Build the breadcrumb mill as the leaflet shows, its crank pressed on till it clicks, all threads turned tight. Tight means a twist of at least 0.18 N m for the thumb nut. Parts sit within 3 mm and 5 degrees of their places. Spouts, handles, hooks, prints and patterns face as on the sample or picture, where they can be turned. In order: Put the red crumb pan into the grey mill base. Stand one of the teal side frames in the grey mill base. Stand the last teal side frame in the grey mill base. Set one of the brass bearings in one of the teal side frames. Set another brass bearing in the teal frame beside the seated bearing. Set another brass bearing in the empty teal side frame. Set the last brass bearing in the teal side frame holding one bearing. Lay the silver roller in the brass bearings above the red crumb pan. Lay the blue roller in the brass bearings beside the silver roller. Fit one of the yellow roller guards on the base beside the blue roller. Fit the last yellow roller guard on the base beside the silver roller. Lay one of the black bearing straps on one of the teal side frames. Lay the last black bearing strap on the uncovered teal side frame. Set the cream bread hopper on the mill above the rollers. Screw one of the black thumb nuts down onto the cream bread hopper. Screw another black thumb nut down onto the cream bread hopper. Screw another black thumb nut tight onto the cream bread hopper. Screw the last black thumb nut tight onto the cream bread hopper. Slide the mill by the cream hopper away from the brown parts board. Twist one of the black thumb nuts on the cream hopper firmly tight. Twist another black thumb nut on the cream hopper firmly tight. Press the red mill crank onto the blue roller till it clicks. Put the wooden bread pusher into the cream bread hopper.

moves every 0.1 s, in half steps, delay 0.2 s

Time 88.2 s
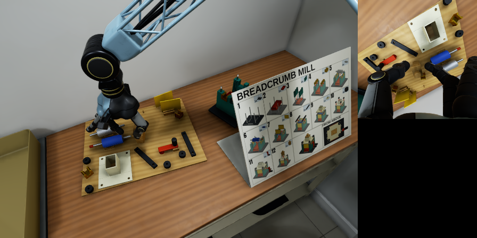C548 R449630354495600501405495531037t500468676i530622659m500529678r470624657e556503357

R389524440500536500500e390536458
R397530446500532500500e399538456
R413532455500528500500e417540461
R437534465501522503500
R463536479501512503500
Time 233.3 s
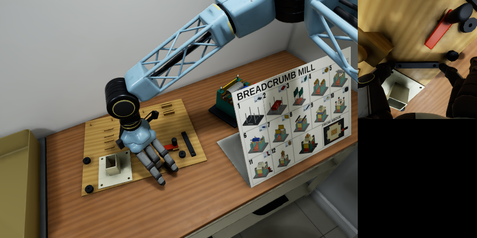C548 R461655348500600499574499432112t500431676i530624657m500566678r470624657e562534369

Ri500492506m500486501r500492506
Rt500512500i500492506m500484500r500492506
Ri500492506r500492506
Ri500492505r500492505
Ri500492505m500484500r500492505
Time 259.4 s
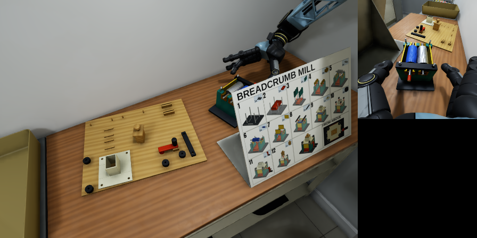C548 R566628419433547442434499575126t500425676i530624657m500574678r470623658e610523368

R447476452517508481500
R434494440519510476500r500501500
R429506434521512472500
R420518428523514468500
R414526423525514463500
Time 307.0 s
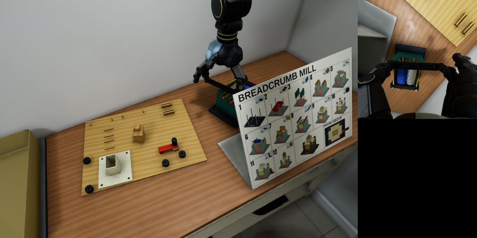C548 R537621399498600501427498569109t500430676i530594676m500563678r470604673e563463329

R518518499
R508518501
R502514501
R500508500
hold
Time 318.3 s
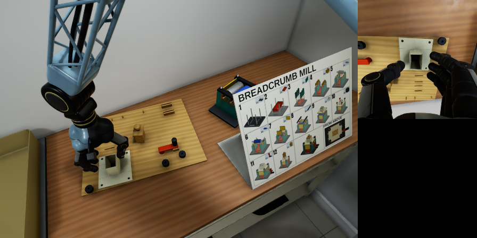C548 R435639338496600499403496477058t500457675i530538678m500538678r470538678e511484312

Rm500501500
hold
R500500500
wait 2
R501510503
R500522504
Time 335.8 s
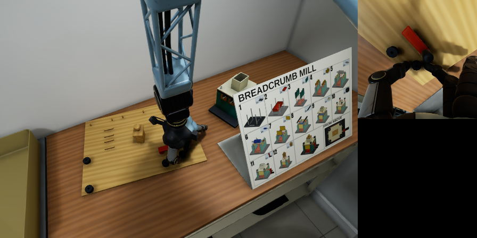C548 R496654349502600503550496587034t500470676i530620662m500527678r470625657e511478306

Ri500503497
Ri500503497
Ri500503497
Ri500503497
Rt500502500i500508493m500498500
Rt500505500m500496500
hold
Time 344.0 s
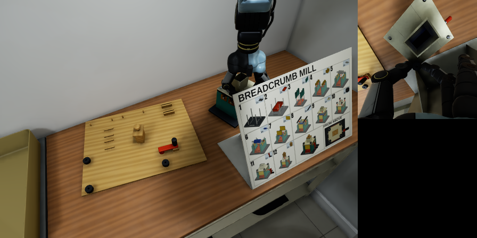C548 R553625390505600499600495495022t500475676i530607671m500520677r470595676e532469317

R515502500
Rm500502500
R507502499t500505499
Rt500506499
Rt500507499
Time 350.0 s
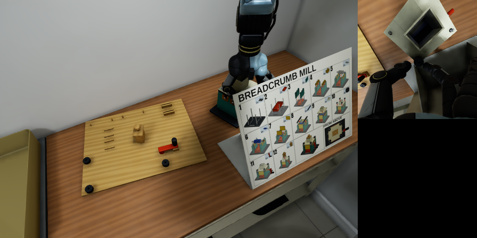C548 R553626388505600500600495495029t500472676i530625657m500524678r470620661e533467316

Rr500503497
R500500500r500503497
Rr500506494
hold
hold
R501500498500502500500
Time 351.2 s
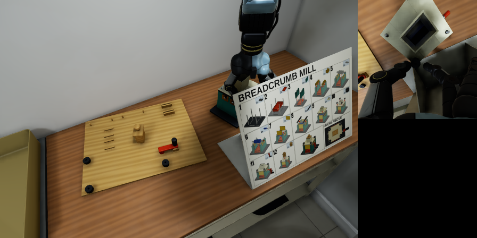C548 R555626388505600500600495494031t500471676i530625657m500525678r470619662e534467317

R519500530t500503499
R504500515t500504499
R482500505
R466500492
R465500480t500501500
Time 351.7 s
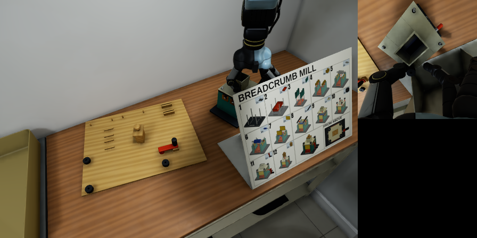C548 R558626395505600499600495494031t500471676i530625657m500525678r470619662e535470321

R478500466t500499500
R490498458
R488500462
R483500473m500496499
R496500483500500500500m500495499
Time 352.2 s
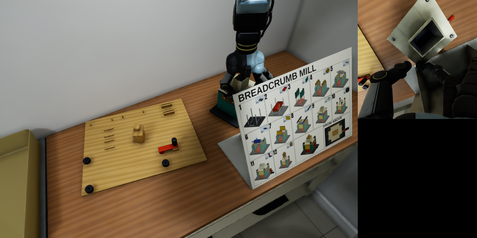C548 R551626389505600500600495494033t500473676i530625657m500529679r470619662e532468316

R518500493e501498498
R534500508m500498500e509502510
R534500522m500501500
R524500535
R513500541
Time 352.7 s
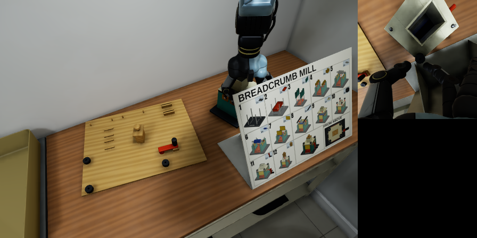C548 R553626385505600500600495494029t500472676i530625657m500524678r470619662e532467314

R514500539
R518500528t500503499
R504500515t500504499
R482500505
R466500494t500503500
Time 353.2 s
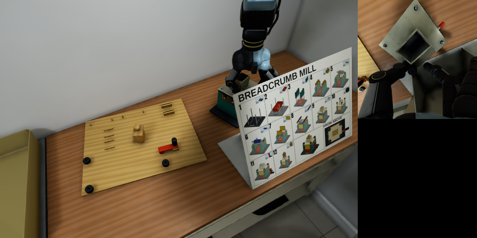C548 R558626395505600499600495494033t500470676i530625657m500526678r470619662e534470320

R465498480t500501500
R478498466t500499500
R490500458
R488500462
R482500470m500495499
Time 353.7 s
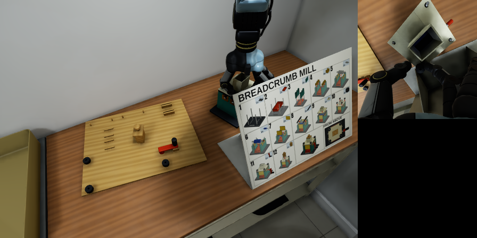C548 R551625390505600500600495494033t500473676i530625657m500529679r470619662e531468315

R496500483
R518500495m500495499
R534500508m500498500
R535500520m500501500
R522500534
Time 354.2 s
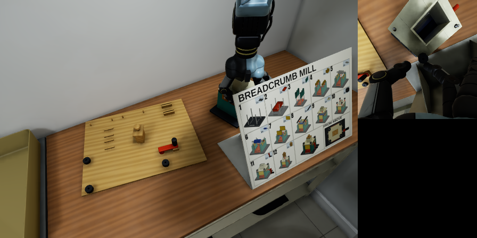C548 R551625385505600500600495494030t500472676i530625657m500525678r470619662e531467313

R513500541
R514500539t500502500
R518500528
R503500517t500504500
R482500505
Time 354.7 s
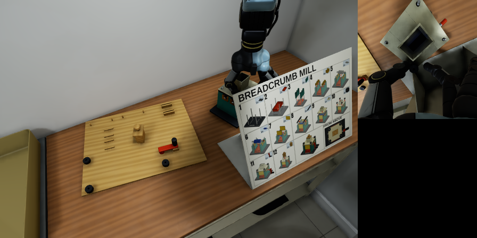C548 R556626393505600500600495495033t500470676i530625657m500526678r470619662e534469319

R466500492r500503497
R465498480t500500499
R478498466t500499500r500503497
R490500458r500503497
R488500462m500497500
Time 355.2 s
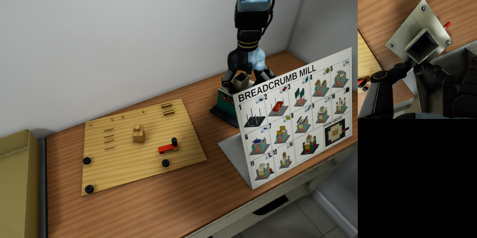C548 R552626393505600500600495494029t500473676i530625657m500526678r470618663e532470318

R483500473m500495499r500505496
R499500488
R521500503m500495499
R527500518m500498500r500505496
R518500530m500500501r500504496
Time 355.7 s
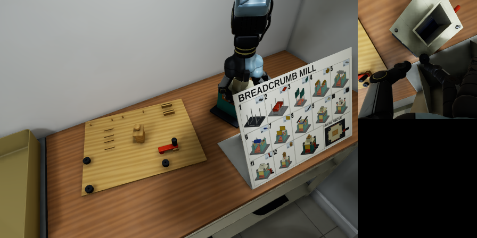C548 R550626385505600500600495494030t500472676i530625657m500526678r470619662e531467313

R506500522m500501500
Rm500501500r500504496
Rr500503497
R500500500m500501500
hold
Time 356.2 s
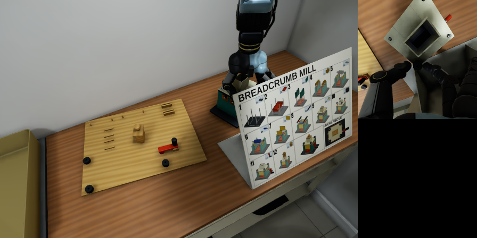C548 R553626390505600500600495494029t500472676i530625657m500525678r470621661e533468317

Rr500503497
hold
Rr500503497
Rr500503497
R502500496r500503497
R503500493r500503497
R509500489r500503497
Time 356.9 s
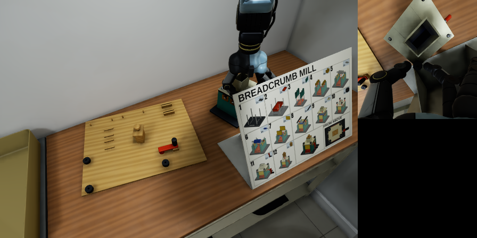C548 R554626390505600500600495494030t500472676i530625657m500526678r470617663e533468317

R514500489
R513500510r500505496
R508500532r500506495
R514500537
R518500528t500504499r500505496
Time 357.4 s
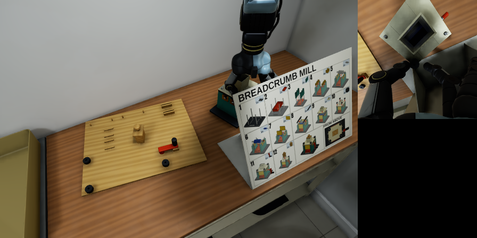C548 R556626390505600500600495494033t500469677i530625657m500526678r470617664e534468317

R503500517r500505496
R484500506t500504499r500505496
R468500493501498498500r500503497
R465498480t500501500
R478498466t500499500r500502498
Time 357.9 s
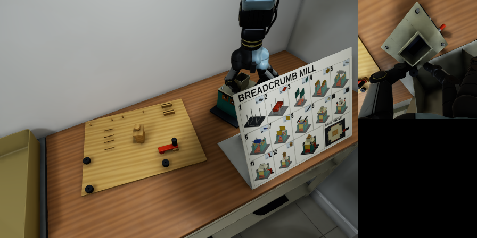C548 R555626395505600500600495494030t500473676i530625657m500526678r470623659e534470320

R490500458t500499500
R488502462
R482500472m500496499
R496500483m500495499
R520500494
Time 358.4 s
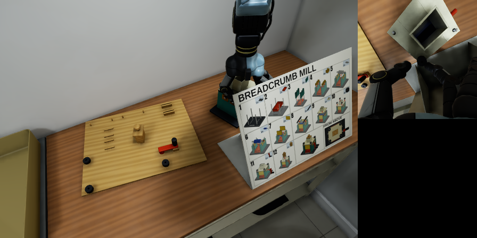C548 R549626385506600500600494495032t500472676i530625657m500528678r470625657e531467313

R534500508m500498500
R534500522m500501500
R522500534
R511500540
R514500539
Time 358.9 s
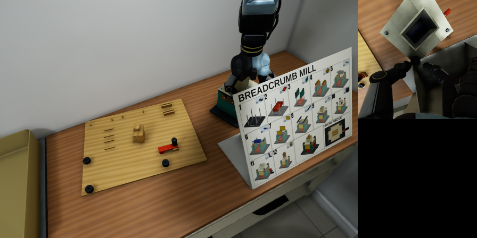C548 R555626388506600500600494495032t500470676i530625657m500525678r470625657e534468317

R518500528t500503499
R504500515t500504499
R484500506
R468500493
R465498480t500501500
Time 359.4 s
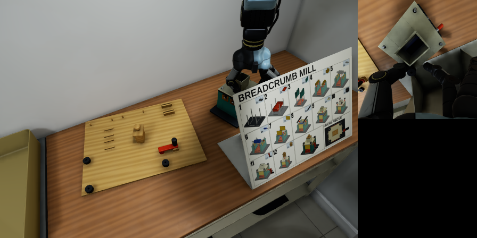C548 R556626395506600500600494495030t500472676i530625657m500526678r470625657e534470320

R478498466
R490500458t500499500
R488500462e490488478
R482500472m500496499e488494482
R496500485e498496490
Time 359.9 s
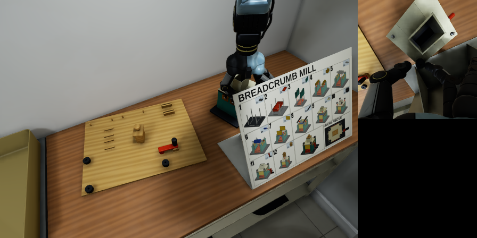C548 R551626388506600500600494495033t500473675i530625657m500529678r470625657e532468315

R520500494m500496499e510496502
R534500506m500498500e516498514
R535500520m500500501e517504521
R522500534e509512524
R510500542m500501500
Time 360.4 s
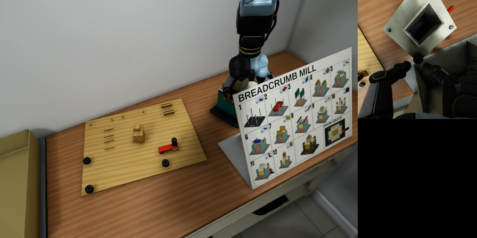C548 R554626386506600500600494495029t500472675i530625657m500524678r470625657e532467314

R514500539t500502500
R518500528
R503500517t500504500
R484500506
R468500493
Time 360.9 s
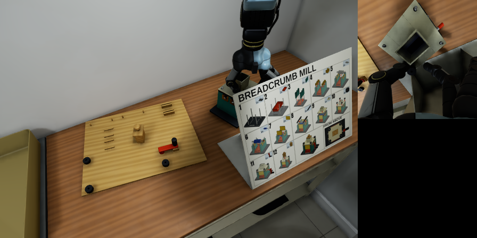C548 R558626394506600500600494495032t500470676i530625657m500525678r470625657e534470320

R466498478t500501500
R478498466t500499500
R489500460t500499500
R488500462
R482500470m500496499
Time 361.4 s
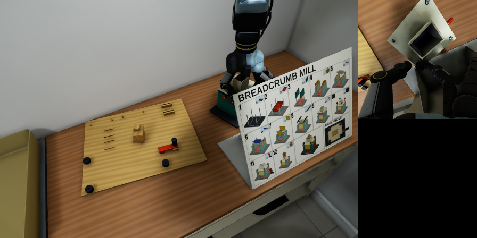C548 R552626390506600500600494495033t500473676i530625657m500529679r470625657e531469316

R496500483
R518500495m500496499
R534500508m500499500
R535500520
R522500534m500501501
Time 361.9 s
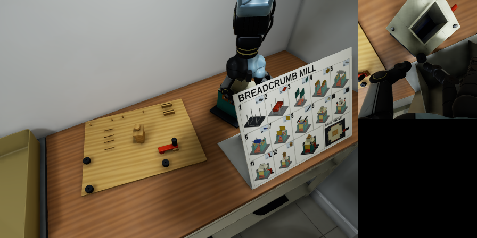C548 R553625385506600500600494495029t500472676i530625657m500525678r470625657e532467314

R510500542m500501500
R514500539
R518500528t500503499
R506500516
R484500506t500504499
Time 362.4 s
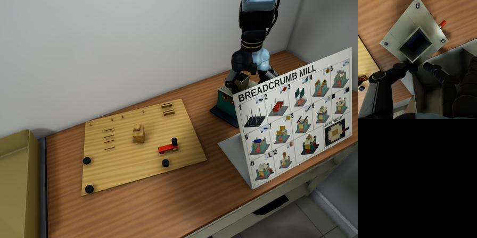C548 R557626394506600500600494495033t500470676i530625657m500526678r470625657e534470320

R467500494
R465498480t500501500
R478498466
R490500458t500499500
R488502462m500497500
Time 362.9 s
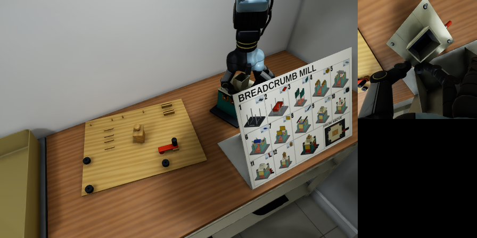C548 R552626392506600500600494495031t500473676i530625657m500527678r470625657e531470318

R483500473
R499500488m500495499
R519500502
R525500518
R518500530500498500500m500501500
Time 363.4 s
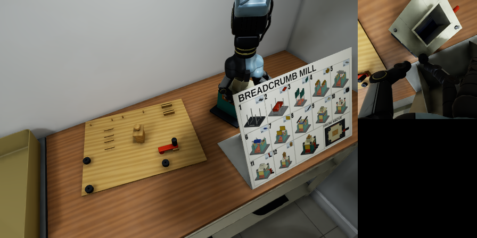C548 R550626385506600500600494495030t500472676i530625657m500525678r470625657e531467313

R507500523500486500500
R505500509500474500500
R504498500500468500500
R500498500500466500500
R498500499500466500500
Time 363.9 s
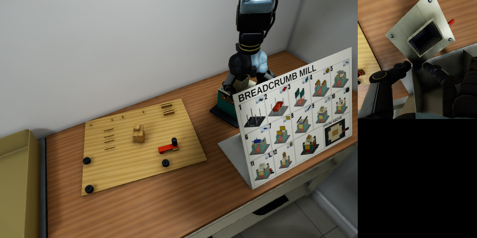C548 R554626390506600501599494511030t500472676i530625657m500525678r470625657e535467317

R500500500500468500500
R500500500500480500500
R502500501
hold
hold
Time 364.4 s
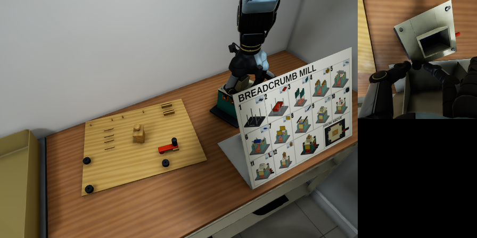C548 R554626390505600502594494533030t500472676i530625657m500525678r470625657e539465318

Rt500501500m500499500
Rt500505500m500496500
hold
Rt500505500m500496500
Rt500499500m500496500
Rt500499500m500496500
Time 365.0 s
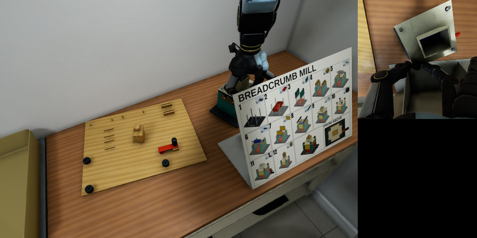C548 R554626390505600502594494533024t500475676i530625657m500522678r470625657e539465318

Rt500504499m500495499
Rt500515495i500495504m500483493r500494505
Rt500523491i500493506m500471486r500493506
Rt500525489i500493506m500467483r500493506
Rt500524490i500492506r500492506
Ri500492506m500467484r500492506
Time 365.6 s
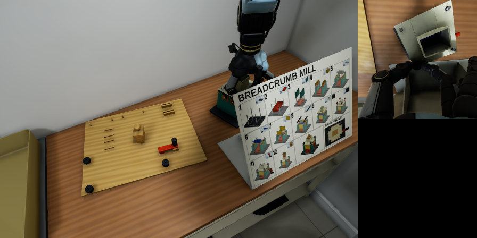C548 R554626390505600502594494533019t500477676i530621660m500519677r470621660e539465318

Ri500492506r500492506
Ri500492505r500492505
Ri500492505r500492505
R500498500500502500500i500492505r500492505
R500498500500516500500i500492505r500492504
